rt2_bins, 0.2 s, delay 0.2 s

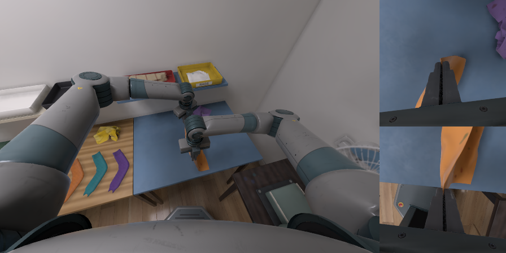R 412 -21 187, 0 0 -100, 21 -98 0, 2. L 652 27 194, 17 4 -99, 66 -75 8, 2. Base. Head 0 52. Camera 133 0 806, 62 0 -79, 0 -100 0

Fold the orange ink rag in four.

0 124 148 116 128 128 128 255 124 148 116 128 128 128 255 128 128 128 128 128
